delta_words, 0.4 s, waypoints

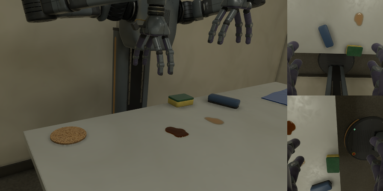R 41 162 844, 0 100 0, -53 0 85, 150, tips 22 -85 176, 22 84 176, -22 84 176, -22 -84 176. L 339 52 901, 0 100 0, -82 0 -57, 151, tips 22 88 176, 22 -88 176, -22 -88 176, -22 88 176. Camera 333, 2 32 95, 100 -6 0

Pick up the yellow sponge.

R right 64 down 17 away 32 tipaway 0 close 33t500514500i500480500m500480500r500520500 L right 74 away 50 tipaway 0
